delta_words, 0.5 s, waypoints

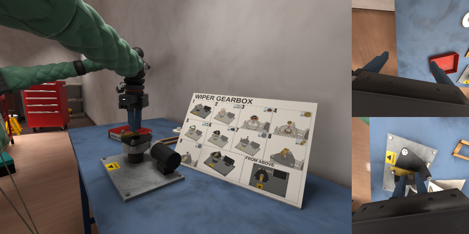R -144 178 607, 0 100 0, 42 0 91, 25. L -259 60 1185, 0 100 0, 44 0 -90, 110. Camera 1183, 1 22 98, 100 -3 0

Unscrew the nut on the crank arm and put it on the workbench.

R down 7 near 1 tipaway 0 close 25 L right 0 tipaway 0
